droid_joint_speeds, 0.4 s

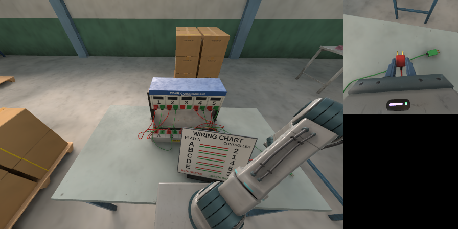R joints 59 46 4 111 48 -17 -33, 368 -515 56, 17 -56 -81, -96 -28 -1, 24. Torso joints 603. Base. Camera 5 151 767, 71 1 -70, 1 -100 0

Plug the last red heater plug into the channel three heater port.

[-0.01, -0.01, -0.01, 0.00, 0.01, 0.00, -0.01, 1.00, 0.000, 0.000, 0.000, 0.000]
